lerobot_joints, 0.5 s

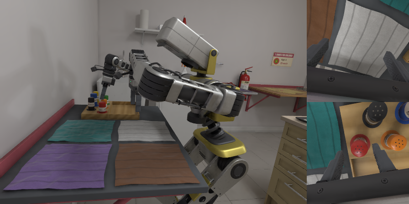R joints 97 58 -79 102 87 -96 46, 481 -285 127, 25 -1 -97, -4 -100 0, 56. L joints 102 12 -77 102 -75 103 -85, 340 -16 148, 0 0 -100, 2 -100 0, 109. Torso joints 271. Base. Camera 480 744 363, -27 -93 -25, -96 26 6
{"right_j1.pos": 96.6, "right_j2.pos": 58.4, "right_j3.pos": -78.6, "right_j4.pos": 102.5, "right_j5.pos": 86.5, "right_j6.pos": -95.9, "right_j7.pos": 45.9, "right_grip.pos": 51, "left_j1.pos": 101.7, "left_j2.pos": 11.9, "left_j3.pos": -76.7, "left_j4.pos": 102.4, "left_j5.pos": -75.2, "left_j6.pos": 102.5, "left_j7.pos": -85.4, "left_grip.pos": 99, "t1.pos": 271.0, "forward.pos": 0.0, "left.pos": 0.0, "turn_left.pos": 0.0}

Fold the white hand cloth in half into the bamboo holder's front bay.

{"right_j1.pos": 98.6, "right_j2.pos": 61.0, "right_j3.pos": -78.5, "right_j4.pos": 110.4, "right_j5.pos": 93.7, "right_j6.pos": -97.6, "right_j7.pos": 36.9, "right_grip.pos": 47, "left_j1.pos": 106.5, "left_j2.pos": 14.7, "left_j3.pos": -82.8, "left_j4.pos": 106.1, "left_j5.pos": -71.4, "left_j6.pos": 96.3, "left_j7.pos": -70.2, "left_grip.pos": 82, "t1.pos": 268.3, "forward.pos": 0.0, "left.pos": 0.0, "turn_left.pos": 0.0}
